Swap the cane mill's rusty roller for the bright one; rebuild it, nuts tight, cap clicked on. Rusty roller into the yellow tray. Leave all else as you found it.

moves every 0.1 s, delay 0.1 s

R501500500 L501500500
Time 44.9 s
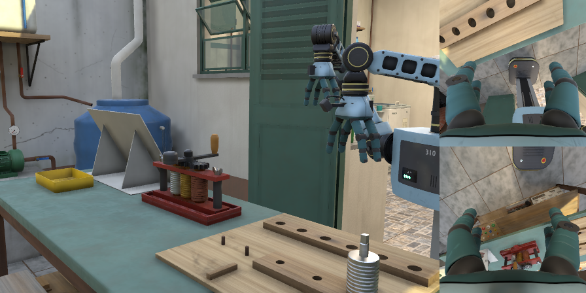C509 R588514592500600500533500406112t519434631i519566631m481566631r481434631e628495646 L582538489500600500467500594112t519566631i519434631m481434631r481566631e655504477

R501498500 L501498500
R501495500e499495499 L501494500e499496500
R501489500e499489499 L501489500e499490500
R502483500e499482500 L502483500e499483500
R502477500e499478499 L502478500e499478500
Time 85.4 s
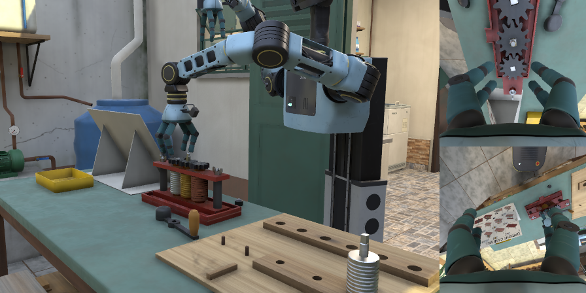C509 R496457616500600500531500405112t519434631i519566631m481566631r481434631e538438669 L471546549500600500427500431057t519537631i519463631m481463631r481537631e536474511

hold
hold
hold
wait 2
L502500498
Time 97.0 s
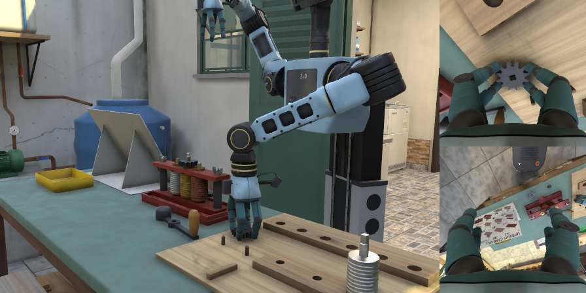C509 R496457616500600500531500405112t519434631i519566631m481566631r481434631e538438669 L517583478500600500523500403036t519525630i519474630m481474630r481526630e585496462

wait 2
Lt500493498i500512497m500512497r500488497
L501500501t500501500i500501500m500501500r500501500
Lt500502500i500498500m500498500r500502500
L501498501t500503500i500496500m500496500r500504500
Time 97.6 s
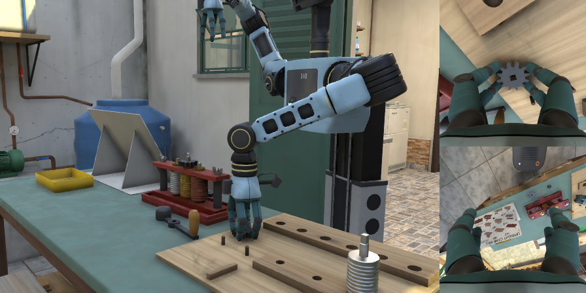C509 R496457616500600500531500405112t519434631i519566631m481566631r481434631e537438669 L517583478500600500523500403038t519527630i519473631m481474631r481528631e585496462

L501489501t500507500i500491500m500491500r500507500
L500476502500501500500t500508500i500491500m500490500r500508500
L498461506500504500500i500494500m500494500r500505500
L494450511500507500500t500502501
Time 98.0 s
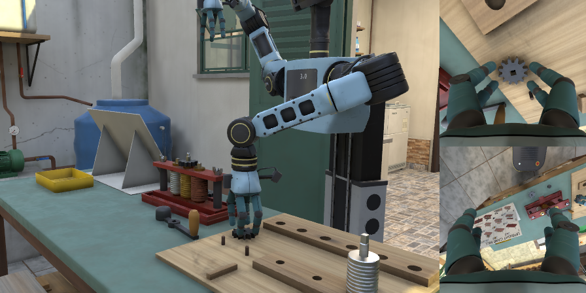C509 R496457615500600500531500405112t519434631i519566631m481566631r481434631e538438669 L517578478500600500522500402054t519535630i519465631m481465631r481535631e586495462

L489447519500511500500
L484448528500514500500
L480453536500516499500e475480507
L476458541500517499500e466479511
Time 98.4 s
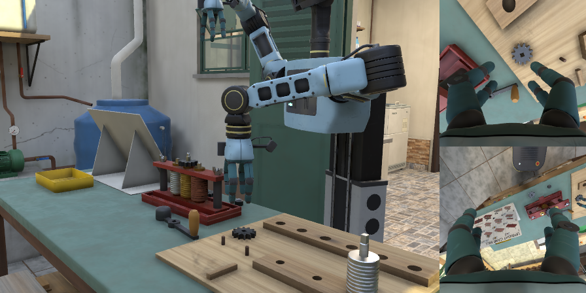C509 R496457616500600500531500405112t519434631i519566631m481566631r481434631e538438669 L513560485500600500508500400056t519536631i519464630m481464631r481536631e586491462

L474463545500518500500e463479514
L473468548501519500500
L472472550501519500500
L471477551501519500500
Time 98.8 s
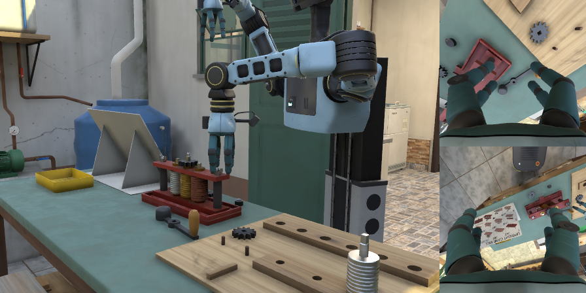C509 R496457616500600500531500405112t519434631i519566631m481566631r481434631e538438669 L503547501500600500486500401056t519536631i519464630m481464631r481536631e574484467

L470481552500518500500
L469485553500518501500
L469490554500517501500
L469495553501516501500
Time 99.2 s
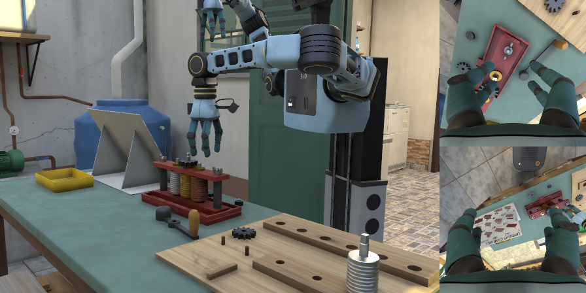C509 R496457616500600500531500405112t519434631i519566631m481566631r481434631e538438669 L492541519501600500464500407056t519536631i519464630m481464631r481536631e558480477

L472502549501513501500
L476509541501510501500
L483515529500507501500
L490518518500505501500
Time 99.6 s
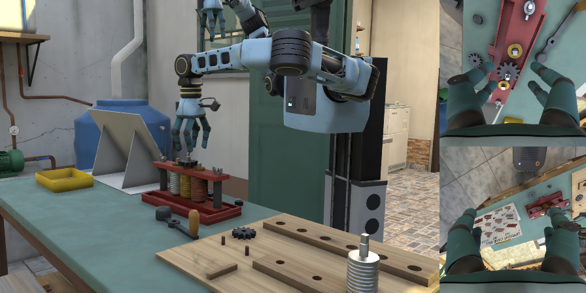C509 R496457616500600500531500405112t519434631i519566631m481566631r481434631e538438669 L482542536501600500450501413056t519536631i519464630m481464631r481536631e545481490

L496514508500503501500
hold
hold
hold
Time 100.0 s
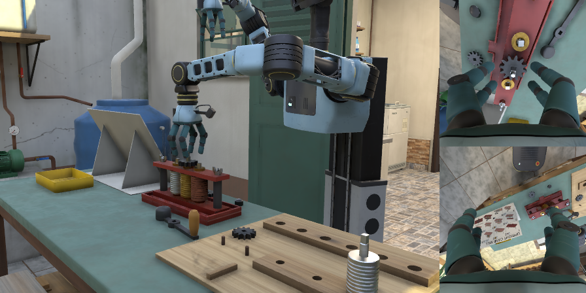C509 R496457616500600500531500405112t519434631i519566631m481566631r481434631e538438669 L480546540500600500447500415056t519536631i519464630m481464631r481536631e541483494

hold
hold
L501501500
L501508499500497500500
L501516499500494500500
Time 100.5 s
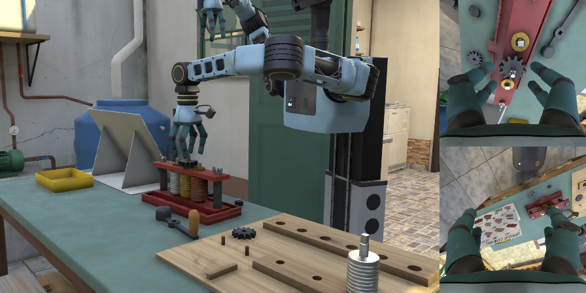C509 R496457616500600500531500405112t519434631i519566631m481566631r481434631e538438669 L480547540500600500448500415056t519536631i519464630m481464631r481536631e541483494

L502519499e498506501
L502517499e498505501
L502511499e499502501
hold
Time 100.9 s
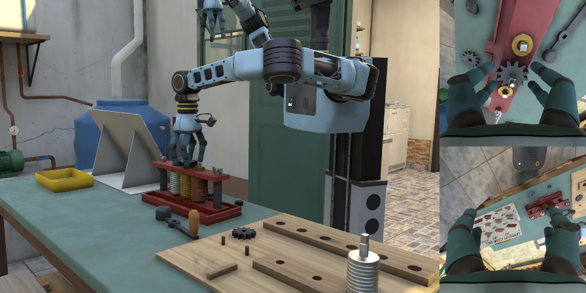C509 R496457616500600500531500405112t519434631i519566631m481566631r481434631e538438669 L480553539500600500451500413056t519536631i519464630m481464631r481536631e541485494

hold
hold
L501500500t500494500i500506501m500506501r500494501
Lt500488500i500512501m500512501r500488501
Li500512500r500488500
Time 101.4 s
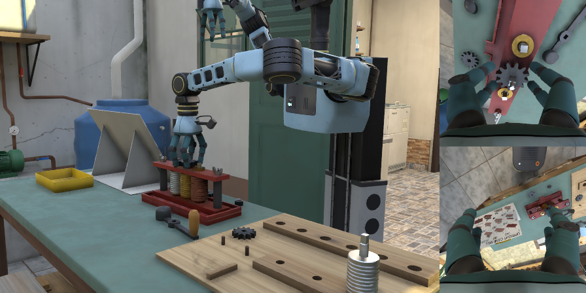C509 R496457616500600500531500405112t519434631i519566631m481566631r481434631e538438669 L480554539500600500451500413050t519532631i519466631m481467631r481533631e541485494

L501500500t500497499i500505499m500505499r500495499
Lt500493498i500512497m500512497r500489497
Lt500486496i500521494m500521493r500480494
Lt500484495i500524492m500524492r500476492
L501497500i500524492
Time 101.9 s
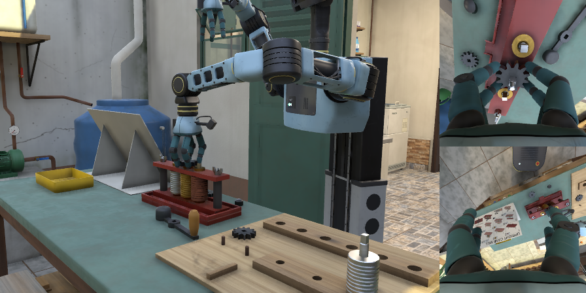C509 R496457616500600500531500405112t519434631i519566631m481566631r481434631e538438669 L480554539500600500451500413037t519526631i519473631m481474631r481526631e541485494

L501487500t500488497i500520494m500519494r500480494
L502474499t500491497i500517495m500516495r500484495
L508462494t500490498i500518495m500517495r500483495
L515456487500502500500t500488497i500521494m500520494r500480494
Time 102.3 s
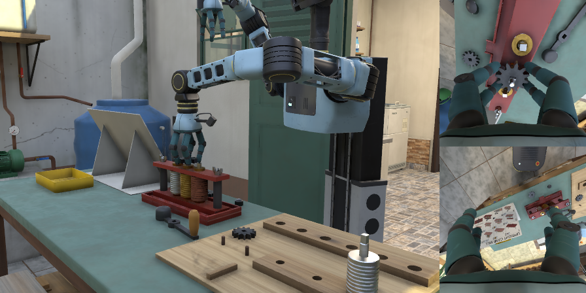C509 R496457616500600500531500405112t519434631i519566631m481566631r481434631e538438669 L480551539500600500451500413036t519525630i519473631m481474631r481526631e541484494

L527460475500503500500t500486496i500523492m500522492r500478492
L538470465500505500500t500486495i500523492m500523492r500478492
L545481458500505500500i500522492
L548488456500506499500t499487496
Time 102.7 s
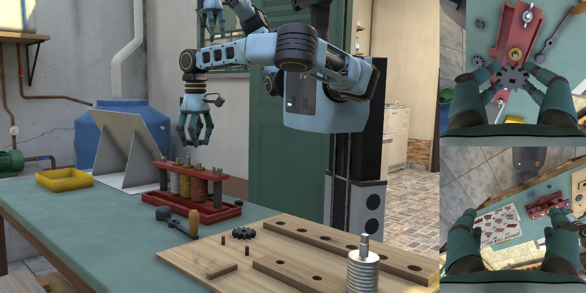C509 R496457616500600500531500405112t519434631i519566631m481566631r481434631e538438669 L488537532499600500449500414033t519524630i519475631m481475631r481525631e549478485

L549495456500507499500
L549502457500508499500
L547515461500508499500
L542528467500508499500
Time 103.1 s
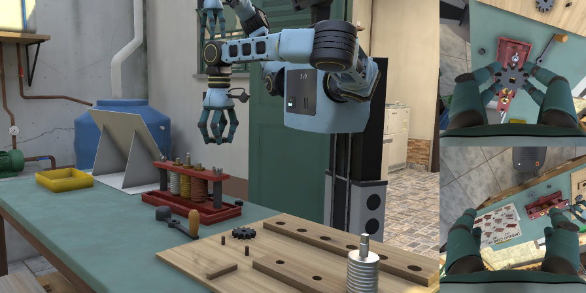C509 R496457616500600500531500405112t519434631i519566631m481566631r481434631e538438669 L504535517499600500442500419032t519523630i519475630m481475631r481524630e567479471

L532543477499507499500e531519485
L521555488499507499500e515518492
L510561497499507499500
L504563501500507499500
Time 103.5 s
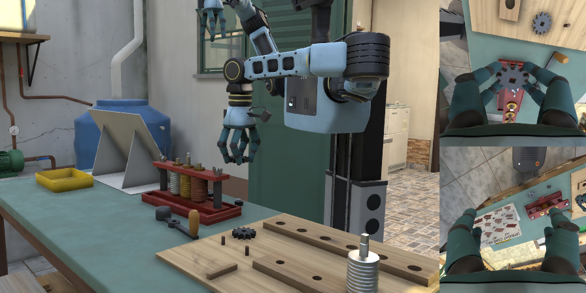C509 R497457615500600500531500405112t519434631i519566631m481566631r481434631e538438669 L516548507499600500435500424032t519523630i519475630m481475631r481524630e580486465

L501562503500506500500
L501560503500505500500
L501553503500504501500
L502545502500503501500e487514505
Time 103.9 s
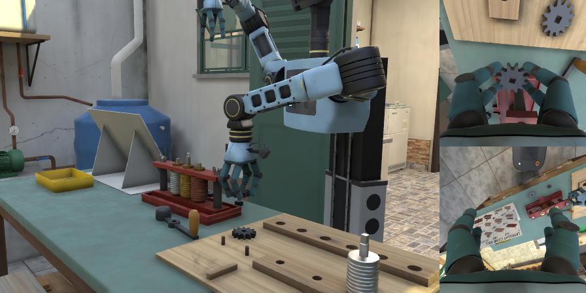C509 R496457616500600500531500405112t519434631i519566631m481566631r481434631e538438669 L517571507501600500429501430032t519523630i519475630m481475631r481524630e576493465

L501534501
L501524501
L500513501
hold
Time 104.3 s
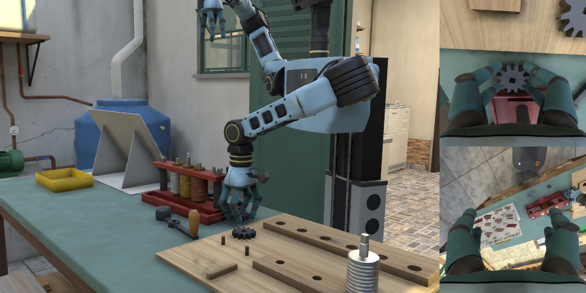C509 R496457616500600500531500405112t519434631i519566631m481566631r481434631e538438669 L517585508500600500427500432032t519523630i519475630m481475631r481524630e572497466

hold
hold
hold
R501500502
R501500507499501500500
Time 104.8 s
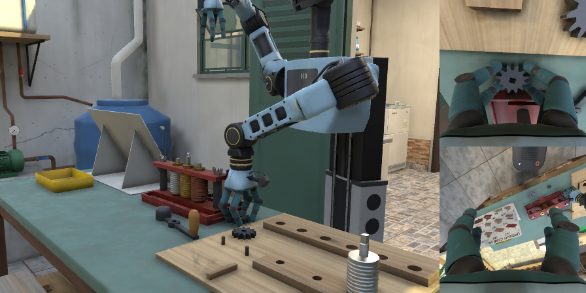C509 R496457616500600500531500405112t519434631i519566631m481566631r481434631e537438669 L517586508500600500427500432032t519523630i519475630m481475631r481524630e572498466

R500500516498503501500
R499501527496506501500e509507521
R499503539494508501500e514512530
R501507548492509501500e517519538
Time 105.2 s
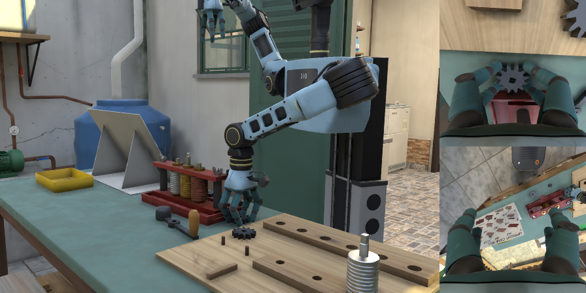C509 R496457620500600498528498404112t519434631i519566631m481566631r481434631e539439673 L517586508500600501427500432032t519523630i519475630m481475631r481524630e572498466

R503514555489508500500e518528545
R504523556487507498500e518538549
R506533551485504496500e514548550
R507543541483500495500e508558547
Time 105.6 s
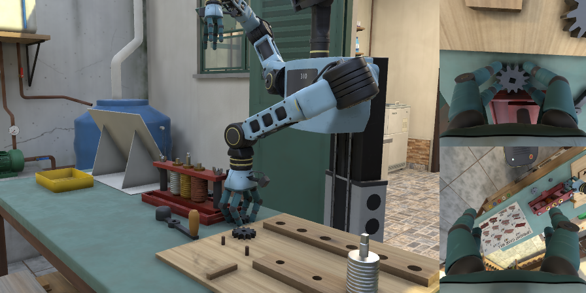C509 R496462638499599485518485403112t519434631i519566631m481566631r481434631e545449689 L517586508500600501427500432032t519523630i519475630m481475631r481524630e572498466

R508552525482494495500e499568542
R507556507482487495500e488573532
R505555487482478498500e475572519
R500550471483469502500e464568507
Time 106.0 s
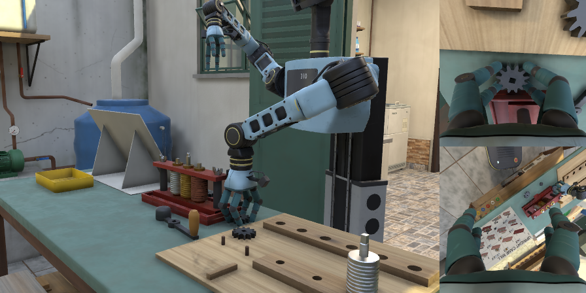C509 R499479648506593463521463410112t519434631i519566631m481566631r481434631e546472704 L517586508500600500427500432032t519523630i519475630m481475631r481524630e572498466

R494544459485461508500e457559494
R489537452487456513500
R486531447489452517500e440543469
R486526442491450520500e450515468
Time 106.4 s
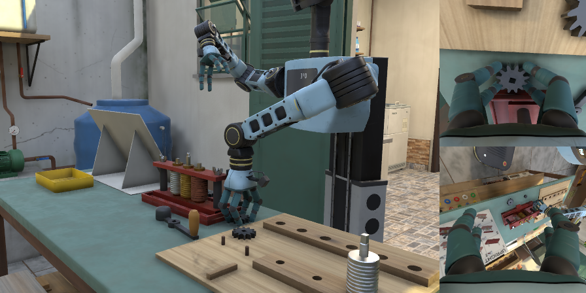C509 R497495636519585451559450436112t519434631i519566631m481566631r481434631e530496704 L517586508500600500427500432032t519523630i519475630m481475631r481524630e572498466

R490522439495450523500e462486471 Le499500499
R496519440499451524500e461481466 Le499500499
R499517444503452524500e463477462 Le499500500
R501516450506455524500e468472461 Lt499488497i501522492m501523491r501478492
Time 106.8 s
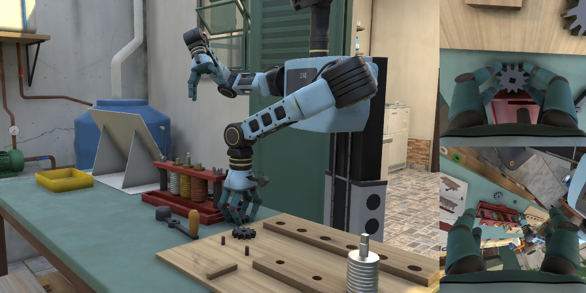C509 R493504615526588459594467489112t519434631i519566631m481566631r481434631e513498691 L517586508500600500427500431032t519523630i519475630m481475631r481524630e572497466

R501515457508458523500e475468463
R501514466510462521500e482467467
R499512474511467519500e487469469
R497511482511473516500e492472474 Li501521493m501523492r501478493
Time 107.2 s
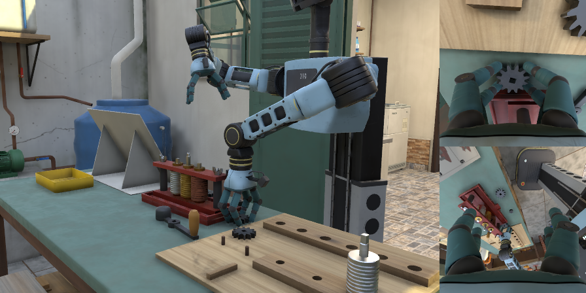C509 R493510599517597481591492540112t519434631i519566631m481566631r481434631e503487677 L517586508500600500427500431032t519524630i519476630m481475630r481524630e572497466

R496508488510479513500e496475479 Li501521493m501523492r501478493
R497506492508484510500e498480484 Li501521493m501523492r501478493
R498503496506489507500e500484489 Li501521493m501523492r501478492
R499502498503494504500 Li501521493m501523492r501478492
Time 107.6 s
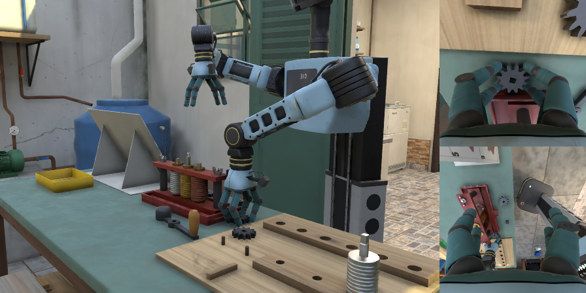C509 R491514594504600497576499564112t519434631i519566631m481566631r481434631e501478669 L517586508500600500427500431033t519524630i519476630m481475630r481524630e572497466

Li501521493m501523492r501478492
R501500500500499501500 Li501521493m501522492r501478492
Li501521493m501522492r501478492
Li501521493m501523492r501478492
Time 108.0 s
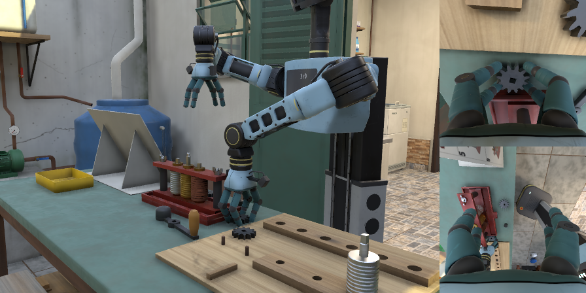C509 R490514594500600500573500569112t519434631i519566631m481566631r481434631e501476668 L517586508500600500427500431033t519524630i519476630m481475630r481524630e572497466

Li501521493m501523492r501478492
Li501521493m501523492r501478492
Li501521493m501523492r501478492
R502499501 Li501521493m501523492r501478492
Li501521493m501523492r501478492
Li501521493m501523492r501478492
Li501521493m501523492r501478492
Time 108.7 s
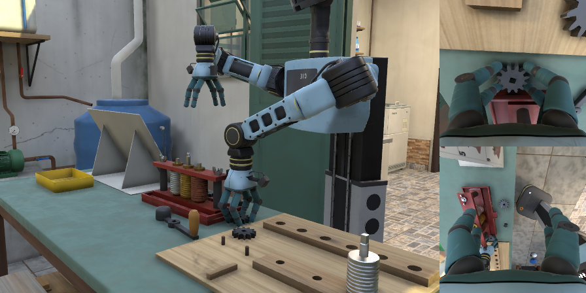C509 R491514594500600500572500569112t519434631i519566631m481566631r481434631e501476668 L517586508500600500427500431033t519524630i519476630m481475630r481524630e572497466

Li501521493m501523492r501478492
Li502521493m501523492r502478492
R500500499t500504500i500496500m500496500r500504500 Lt499490498i501517495m501518494r501482494
R495506494t500512500i500488500m500488500r500512500 Lt500496499i500507498m500507498r500493498
R487514486t500512500 Lt500501500i500499500m500499500r500501500
R478524477t500511500i500489500m500489500r500511500 L501500500t500503500i500497500m500497500r500503500
R470531469t500511500i500489500m500489500r500511500 L501499500t500504500i500496500m500495500r500505500
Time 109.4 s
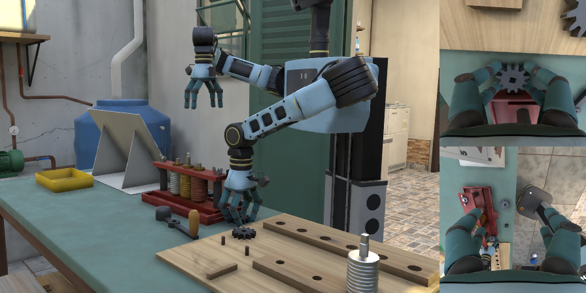C509 R489516592500600500572500569096t519445631i519556632m481556632r481444632e500477666 L517586508500600500427500431035t519525630i519474630m481474630r481526631e572497466

R465536465t500511500i500489500m500489500r500511500 L501489499t499510500i500490500m500490500r500510500
R463538463t500511500i500489500m500489500r500510500 L502477498t499511500i500489500m500489500r500511500
R463539463t500511500i500490500m500490500r500510500 L506461493t500507500i500494500m500493500r500507500
R464539463t500511500i500489500m500489500r500511500 L511451488500501500500t500502500m500498500r500502500
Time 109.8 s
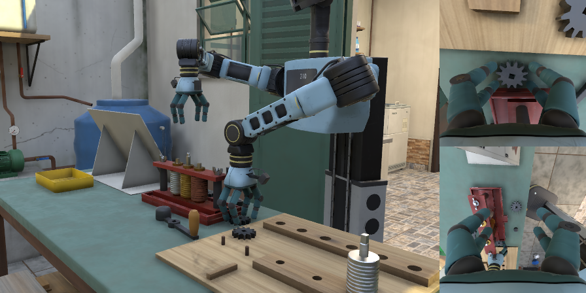C509 R477528580501600501572499569070t519458631i519544632m481544632r481456632e495481654 L517583507500600500427500431053t519535630i519466631m481466631r481534631e573496466

R466536465t500512500i500489500m500489500r500511500 L511446485500509500500t500499501i500500501
R469533469t500512499i500489499m500489499r500511499 L509448486500521499500
R474527475500501502500t500513499i500488499m500488499r500512499 L503456491500537499500
R480521481t500506500i500487500m500487500r500513500 L497465497499550499500
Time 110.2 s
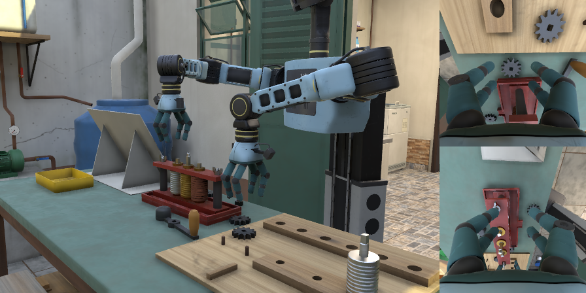C509 R464541567501600501572499569043t519473631i519532631m481532631r481468631e493487638 L520565503499600500421500439057t519536631i519463631m481463631r481536631e584492463

R488513489t500505500i500490500m500490500r500511500 L493473503499559500500e493489503
Ri500495500m500495500r500505500 L491478507500562500500
R499501500t500503499i500496499m500496499r500504499 L490481509500562500500
Rt500511496i500484494m500484494r500516494 L490484510500562500500
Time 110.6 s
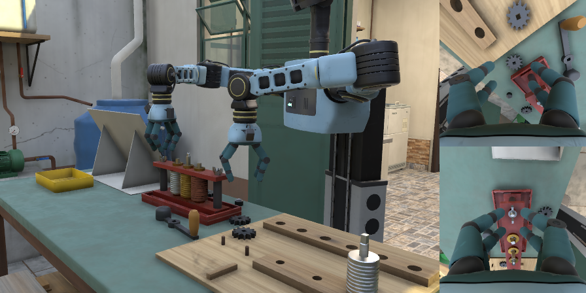C509 R459547562500600501573499568023t519481631i519520631m481520631r481480631e494490630 L518554502500600500400500501057t519536631i519464631m481464631r481536631e583488463

Rt500503499i500494498m500494498r500506498 L489486510500562500500
Rt500497501i500503501m500503501r500497501 L489488511500563500500e483494506
L488489512500563500500e483493506
L487490512500562501500e483493507
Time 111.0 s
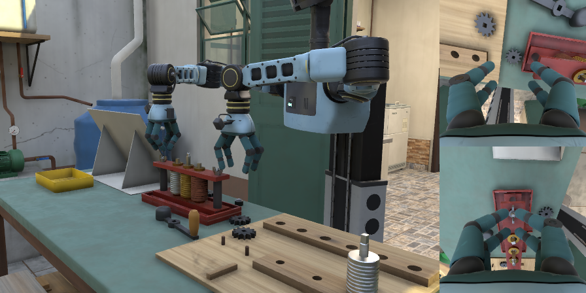C509 R459547562500600501573500568011t519485630i519513629m481513629r481487629e494490630 L514549505500600500428500570057t519536631i519464631m481464631r481536631e579487465

Rt500499501 L487492513500562500500
L486492514500562501500
L485494516500563500500
L483495517500562500500
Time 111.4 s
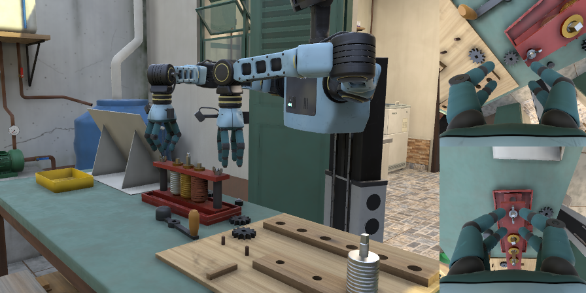C509 R459547562500600501573500568020t519482631i519518631m481518631r481482631e494490630 L509546510500600500497500600057t519536631i519464631m481464631r481536631e572485467

L483500517500557500500
L485505516501550501500e481501510
L491506511501533501500
L496503505500516501500
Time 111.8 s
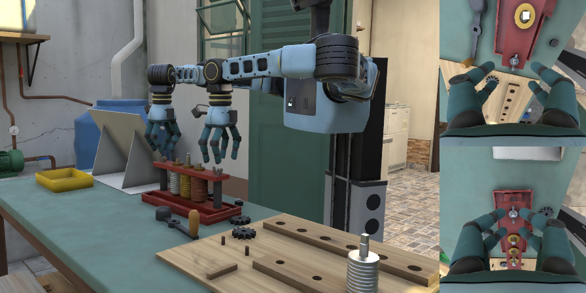C509 R459547562500600501573500568020t519482631i519518631m481518631r481482631e494490630 L503546515501600500563500578057t519536631i519464631m481464631r481536631e565485471

hold
L501499501500501500500
hold
hold
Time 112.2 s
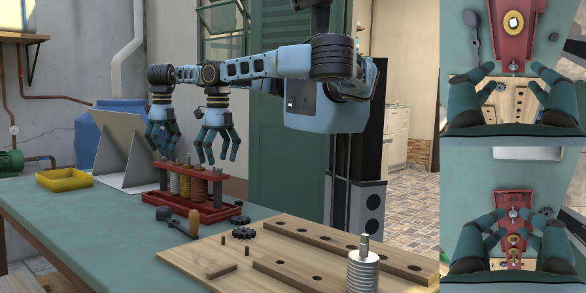C509 R459547562500600501573500568020t519482631i519518631m481518631r481482631e493490630 L502547516500600500574500567057t519536631i519464631m481464631r481536631e564485472

hold
hold
R501506501499499500500 L501499500t500489500i500511500m500511501r500489501
R501512501 Lt500488500i500512500m500512501r500488501
R501517502 Lt500488499i500512499m500512500r500488500
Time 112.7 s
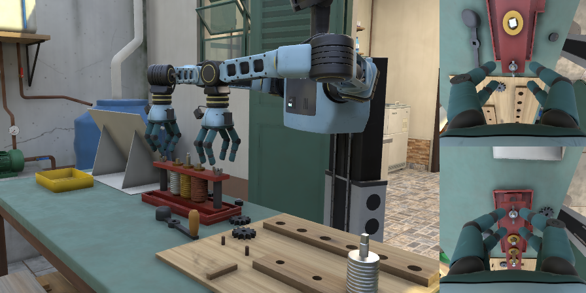C509 R459548562500600500573500569020t519482631i519518631m481518631r481482631e493490631 L502547516500600500574500568046t519530632i519468632m481468631r481531631e564485472

R501516502 L501500501i500511500m500511500r500489500
R501511501 L501506502500499500500t500495500i500506500m500506500r500494500
R501505501 L501513503500497500500t500496500i500505500m500505500r500495500
R501501501 L501517502t500496499i500506498m500506498r500494498
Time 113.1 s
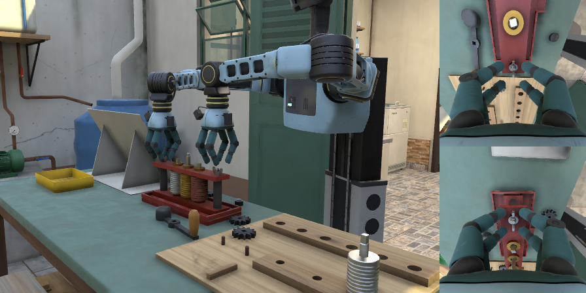C509 R459553562500600500572500569020t519482631i519518631m481518631r481482631e493493631 L502548516500600500573499568025t519521631i519480631m481480631r481520631e564485472

L501517502t500499500i500502500m500501500r500498500
L501511501t500494498i500510497m500509497r500490497
Lt500501500i500499500m500499500r500501500
Lt500501501i500498501m500498501r500503501
